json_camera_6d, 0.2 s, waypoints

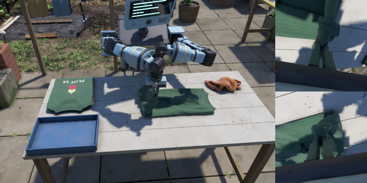R 103 22 1331, 0 78 63, -100 4 -6, 9. L 87 -96 1480, -25 77 59, -97 -16 -20, 8. Base. Camera 1798, 0 -78 -63
{"right": {"position": [0.103, 0.022, 1.331], "rotation": [0.073, 0.626, -0.776, -0.997, 0.044, -0.058], "gripper": 0.009}, "left": {"position": [0.087, -0.096, 1.480], "rotation": [0.058, 0.616, -0.786, -0.966, -0.164, -0.201], "gripper": 0.008}, "base": [0.000, 0.000, 0.000]}

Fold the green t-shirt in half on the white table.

{"right": {"position": [0.104, 0.022, 1.331], "rotation": [0.073, 0.626, -0.777, -0.997, 0.043, -0.058], "gripper": 0.007}, "left": {"position": [0.088, -0.096, 1.481], "rotation": [0.058, 0.616, -0.786, -0.965, -0.165, -0.201], "gripper": 0.007}, "base": [0.000, 0.033, 0.000]}
